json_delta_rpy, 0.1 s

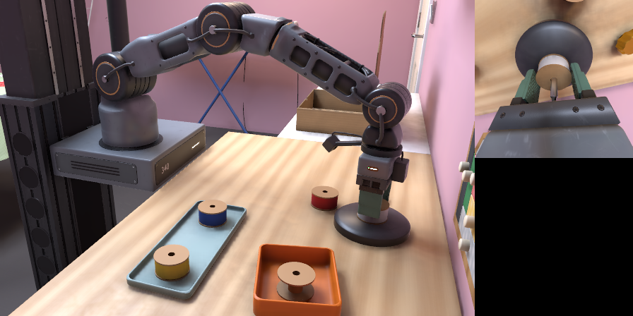R 659 -114 54, 0 0 -100, 20 98 0, 55. Base. Camera 657 -873 426, -31 88 -37, 94 34 0

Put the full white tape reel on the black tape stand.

{"arm": {"grip": 0.76}}
